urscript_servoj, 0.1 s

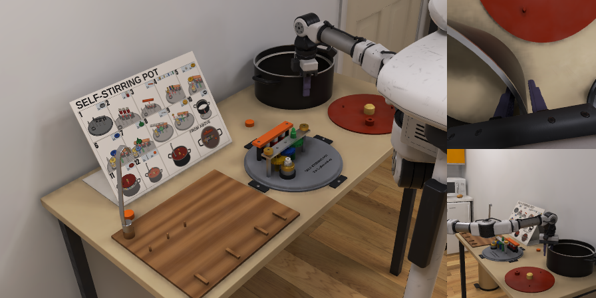R joints 52 94 -84 51 90 -97 -61, 846 -300 68, 0 0 -100, -87 50 0, 26. Torso joints 540. Base. Camera -193 831 835, 67 -50 -54, -63 -78 -6
servoj([0.9046, 1.6400, -1.4730, 0.8878, 1.5679, -1.6921, -1.0617])
rq_move(194)
set_torso([0.540])
set_base([0.000, 0.000, 0.0000])

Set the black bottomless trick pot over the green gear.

rq_move(255)
